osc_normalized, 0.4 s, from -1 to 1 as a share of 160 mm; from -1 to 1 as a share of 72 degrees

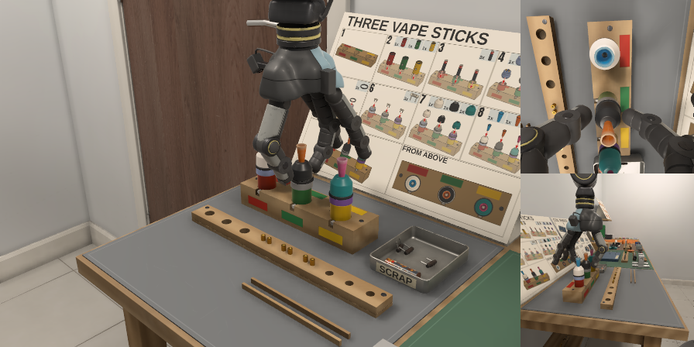R 669 208 99, 1 0 -100, 100 2 1, 36, tips 0 -31 175, 30 105 172, 0 28 178, -30 105 172. Camera 145 -393 448, 54 73 -42, 79 -61 -3

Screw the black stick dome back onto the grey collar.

[0.000, -0.002, -0.001, -0.003, 0.004, 0.627, 0.45, 0.000, 0.000, 0.000, 0.000, 0.080, -0.059, 0.000, 0.000, 0.000, 0.000, 0.074, -0.063]
